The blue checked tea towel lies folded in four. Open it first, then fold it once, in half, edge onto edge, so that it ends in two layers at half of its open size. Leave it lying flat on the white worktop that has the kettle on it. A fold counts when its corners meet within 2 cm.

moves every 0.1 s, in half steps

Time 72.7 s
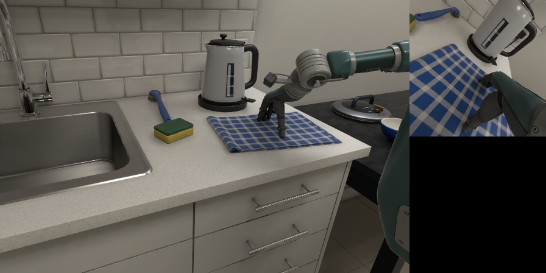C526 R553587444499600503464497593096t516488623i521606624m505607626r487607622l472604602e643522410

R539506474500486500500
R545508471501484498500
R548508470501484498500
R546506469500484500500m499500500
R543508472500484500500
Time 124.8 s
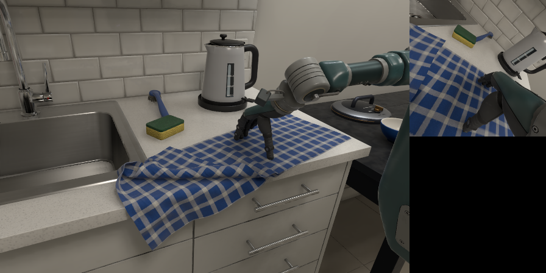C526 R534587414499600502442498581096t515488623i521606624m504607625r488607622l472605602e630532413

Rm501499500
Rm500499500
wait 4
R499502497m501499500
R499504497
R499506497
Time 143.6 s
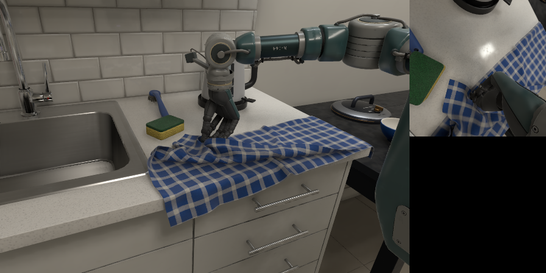C526 R504584416460584463560555558000t515545624i523550626m504545625r488547622l472549609e589521410

R510494507501498498500
R518486513504494495500t501508496i498495498m500503500r499506501l498505501
R517474515512488490500t500489500i499510501m499518502r498521502l497518502
R508466511519480485500t500475501i499524501m498531502r498532502l500530501
R497464507521476484500t500471501i499524500m499529501r500522499
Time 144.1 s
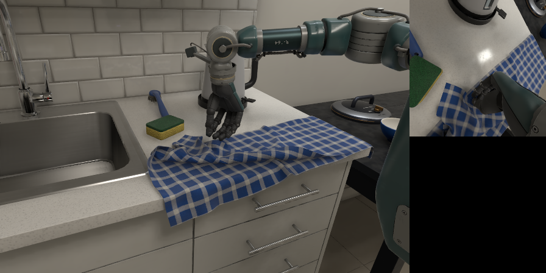C526 R507580420468588466559547566009t515536624i522559627m503561626r486565624l470565611e589517410

R491468505521474484500t500478500i499520499m501517499r502510498
R488474503520472487500i499510499m502507499r502506498l501507498
R483480498520472492500m501503499
R479486497521472493500
R476488495521470493500
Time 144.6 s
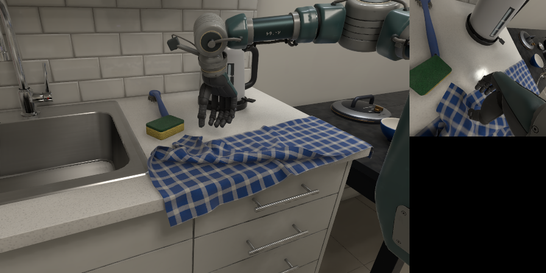C526 R504574421485596477545528585050t515515624i521579626m504579625r488580622l472582609e583510406

R473486496521470494500
R473488496519470494500
R473488496519470494500
R473486496521470493500
R476486495521470494500
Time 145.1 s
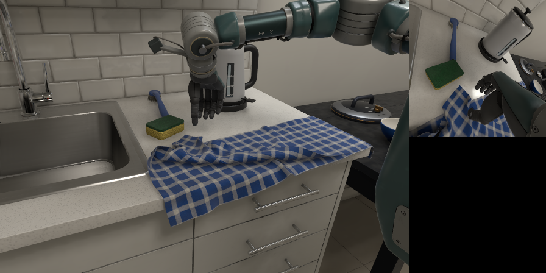C526 R498571421496600491521510597050t515514624i521579626m504580625r488580622l472582609e577506402

R478488496519472494500
R486492497512482497500
hold
R501500498
hold
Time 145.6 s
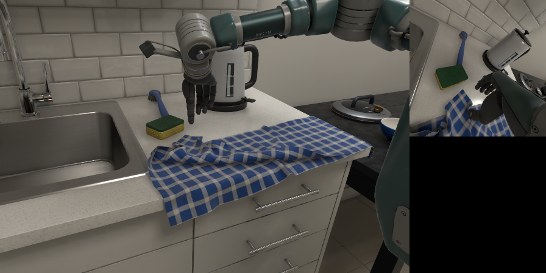C526 R495570422499600500508500600050t515514624i521579626m504580625r488580622l472582609e575504401

hold
R496506494487498500500
R494514490475494501500
R491520491469492500500
R491520491469490500500
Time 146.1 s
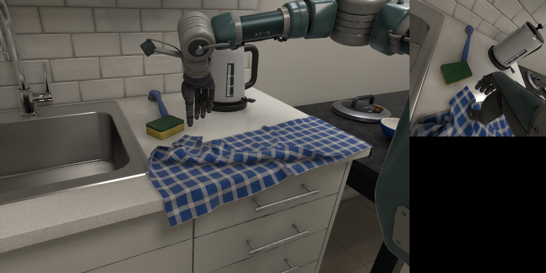C526 R494572420499599486505514599050t515514624i521579626m504580625r488580622l472582609e576508402

R492522489470490501500
R494524490475492501500
R496532494484496501500
R498538495
R498536495
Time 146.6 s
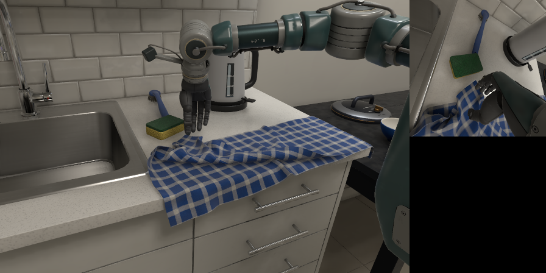C526 R492579418500595469499531595050t515514624i521579626m504580625r488580622l472582609e576515404

R500528496
R499516497
hold
hold
hold
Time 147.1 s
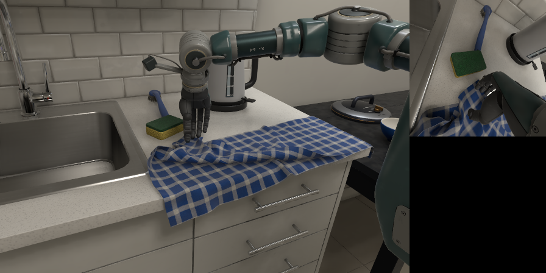C526 R492583418500595469499531595050t515514624i521579626m504580625r488580622l472582609e575517404

hold
R501502498
R501506498
R501510498
R501500498
R500498496
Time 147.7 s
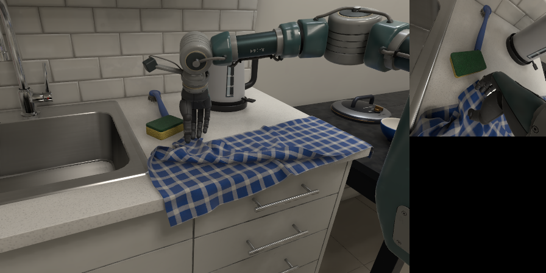C526 R492584418500595469499531595050t515514624i521579626m504580625r488580622l472582609e575517404

hold
hold
Ri500501499
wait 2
R505500507
R514502522
R521502535
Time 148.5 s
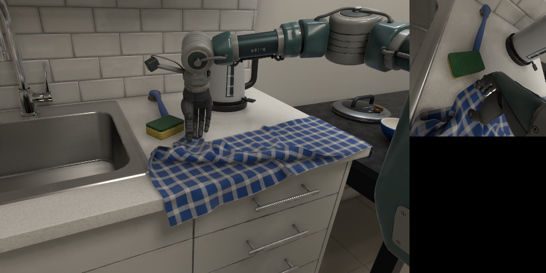C526 R494584421500595469499531595050t515514624i521579625m504579625r488580622l472582609e576517404

R522502542
R518504545i500500501
R513506546
R507510546
R500512547i500504501m500501501
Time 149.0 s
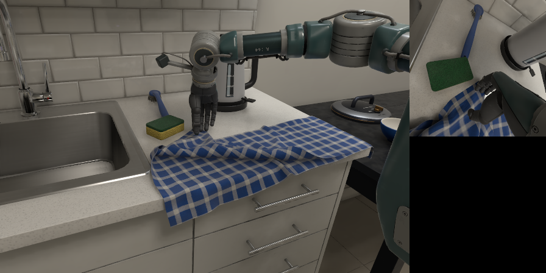C526 R497585433500595469499531595046t515514624i521574625m504577624r488580622l472582609e579519406

R495514547i500506501m500502501
R493514546i500508501m500504501
R494514544i500511501m500505502
R494516539498500499500i501512501m500506502
R498516528i501514501m500507502
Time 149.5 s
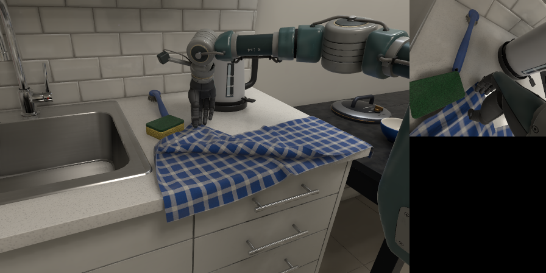C526 R496585444500595470499530595044t515514624i520572625m504575624r488580622l472582609e574522404

R499516511i501515501m500509502
Ri501517501
R501516498i501518500m500510502
Ri501518500m500510502
Ri501518500m500510502
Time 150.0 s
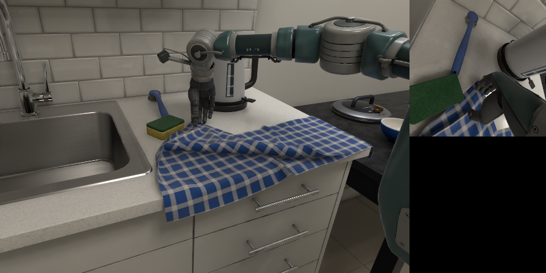C526 R496584445499595470499530595048t515514624i521576625m504578625r488580622l472582609e573522403

Ri501517500
Rm500509502
Ri501516500
Ri501516500m500509502
R504500495t500495501i501521500m500515502r500505500l501504500
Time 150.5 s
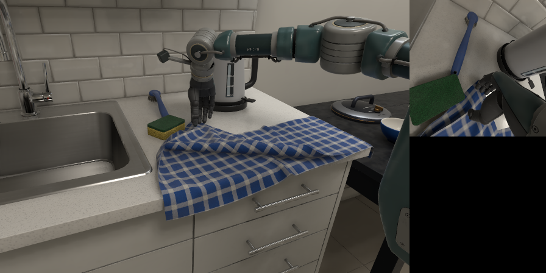C526 R496584445499596471499529596051t515514624i521580625m504580625r488580622l472582609e573522403

R507470490t500495500i501521499m500516501
R526448479500498500500i501518498l500504500
R552436461506494501500i500501500m499501500
R578440445513490502500i499488501m500492499
R590452437513488502500i499485501m500491499
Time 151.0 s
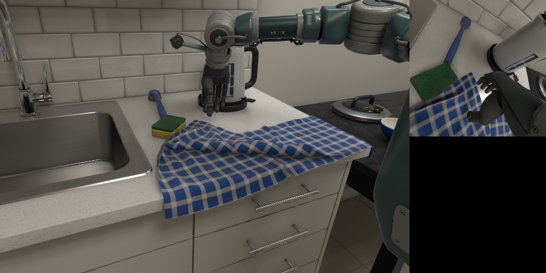C526 R507572438500597475494525597067t515509624i521592625m504589626r488585622l472587609e588512409

R592468434513488502500i499488500m500493499
R590480433514488503500i500495500
R589490427515488501500
R589498426513488500500
R588504425513488500500
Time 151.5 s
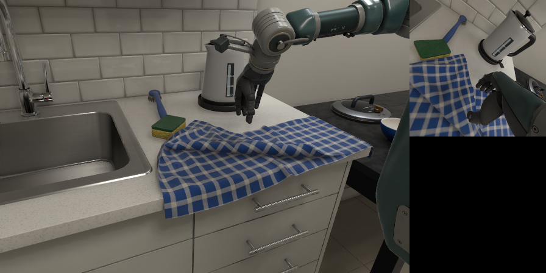C526 R530569420501599487484513598061t515509624i521585625m504585625r488585622l472587609e614504411

R587506427514488503500
R581508428513490502500
R577506433511490501500
R566506441511492501500e549494490
R558506448511492501500
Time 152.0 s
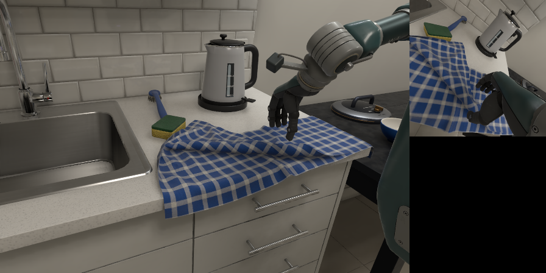C526 R549571404499600498476502597061t515509624i521585625m504585625r488585622l472587609e630503410

R541504462507494499500
R519502478
hold
hold
hold
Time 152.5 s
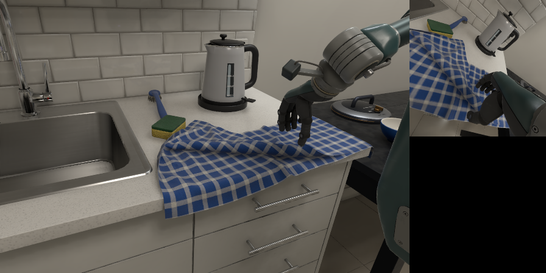C526 R553571400500600500474500596061t515509624i521585625m504585625r488585622l472587609e633502409

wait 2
R504508511500494500500
R508518524502490501500
R513522528502488501500
R511518523502488501500
R506510512
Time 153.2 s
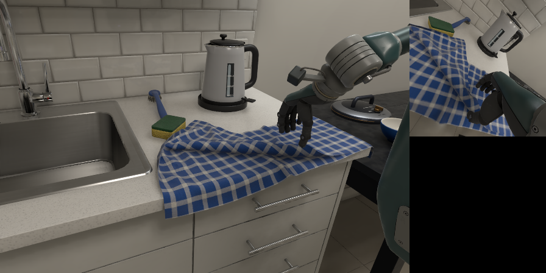C526 R556575406499600501466499594061t515509624i521585625m504585625r488585622l472587609e640506408

R501504503
hold
hold
hold
R499516497
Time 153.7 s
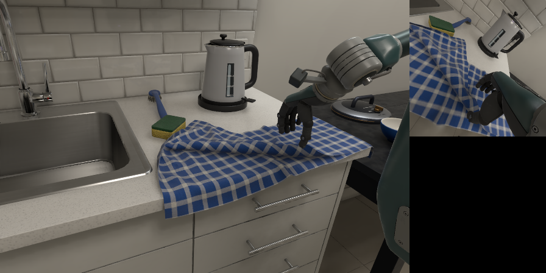C526 R556576406499600501465499594061t515509624i521585625m504585625r488585622l472587609e641507408

R497532496
R497540496
R496534498
R498528499
R499522497
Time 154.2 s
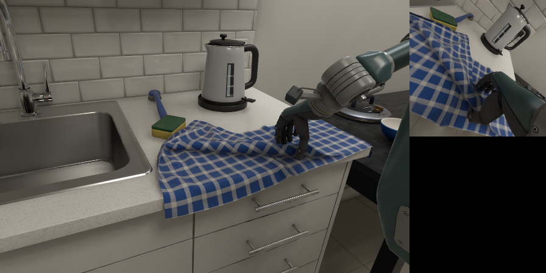C526 R556585407499600501465499594061t515509624i521585625m504585625r488585622l472587609e639512410

R499514497
hold
R499500497
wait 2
Rt500505500i500494500m500495500r500495500l500494500
hold
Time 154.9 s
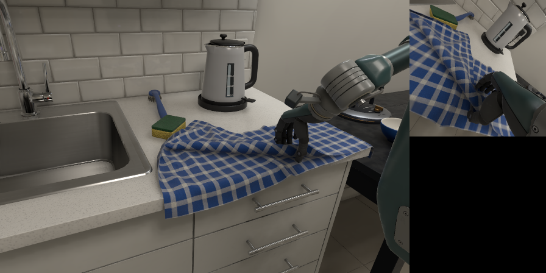C526 R556586406499600501465499594056t515511624i521582625m504582625r488583622l472584609e639513410

Rt500505500m500495500r500495500l500494500
Rt500504500i500495500m500495500r500495500l500494500
Rt500504500i500495500m500495500r500495500l500494500
Rt500504500m500495500r500495500l500494500
Rt500504500i500496500m500495500r500495500l500494500
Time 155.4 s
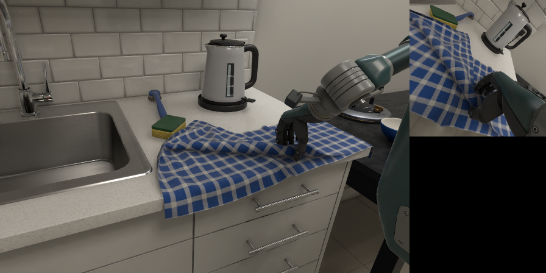C526 R556586406499600501465499594042t515518624i521575625m504575625r488575622l472575609e639513410

Rt500504500i500496500m500495500r500495500l500494500
Rt500504500i500496500m500495500r500494500l500494500
Rt500504500i500496500m500495500r500494500l500495500
Rt500504500i500496500m500495500r500494500l500495500
Rt500504500i500496500m500495500r500494500l501495500
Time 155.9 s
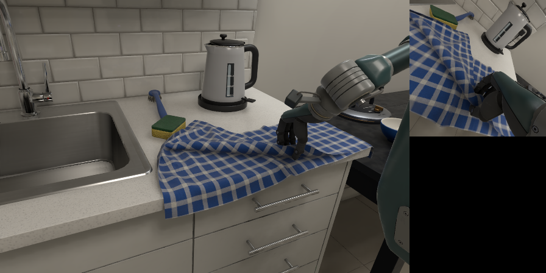C526 R556586406499600501465499594030t515523624i521568625m504567625r488566622l472566609e639513410

Rt500504500i500496500m500495500r500494500l501495500
Rt500504500i500496500m500495500r500494500l500495500
Rt500504500i500496500m500495500r500494500l500496500
Rt500504500i500496500m500495500r500494500l500495500
Rt500504500i500496500m500495500r500494500l500495500
